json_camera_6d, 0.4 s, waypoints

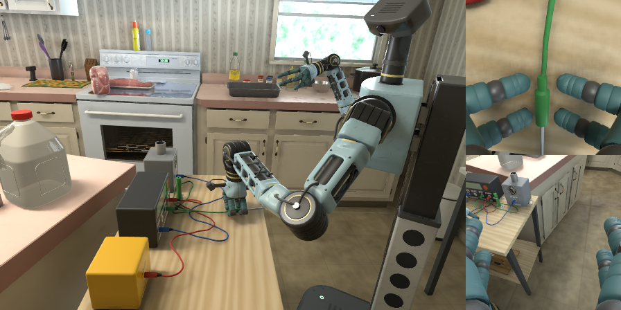R 238 -319 1352, -89 42 -17, -33 -34 88, 112, tips 19 -66 131, 19 66 131, -19 66 131, -19 -66 131. L 3 194 1018, -4 92 39, -22 -39 89, 20, tips 19 18 109, 19 -18 108, -19 -18 108, -19 18 109. Base. Camera 567, 4 -92 -39
{"right": {"position": [0.238, -0.319, 1.352], "rotation": [-0.315, -0.839, -0.443, -0.332, -0.340, 0.880], "gripper": 0.112, "thumb": [0.019, -0.066, 0.131], "index": [0.019, 0.066, 0.131], "middle": [-0.019, 0.066, 0.131], "ring": [-0.019, -0.066, 0.131]}, "left": {"position": [0.003, 0.194, 1.018], "rotation": [-0.976, 0.051, -0.214, -0.216, -0.391, 0.895], "gripper": 0.020, "thumb": [0.019, 0.018, 0.109], "index": [0.019, -0.018, 0.108], "middle": [-0.019, -0.018, 0.108], "ring": [-0.019, 0.018, 0.109]}, "base": [0.000, 0.000, 0.000]}

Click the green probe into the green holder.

{"right": {"position": [0.238, -0.319, 1.352], "rotation": [-0.315, -0.839, -0.444, -0.332, -0.340, 0.880], "gripper": 0.112, "thumb": [0.019, -0.066, 0.131], "index": [0.019, 0.066, 0.131], "middle": [-0.019, 0.066, 0.131], "ring": [-0.019, -0.066, 0.131]}, "left": {"position": [0.004, 0.198, 1.019], "rotation": [-0.976, 0.049, -0.214, -0.216, -0.391, 0.895], "gripper": 0.005, "thumb": [0.019, 0.010, 0.109], "index": [0.019, -0.011, 0.109], "middle": [-0.019, -0.011, 0.109], "ring": [-0.019, 0.010, 0.109]}, "base": [0.000, 0.000, 0.000]}
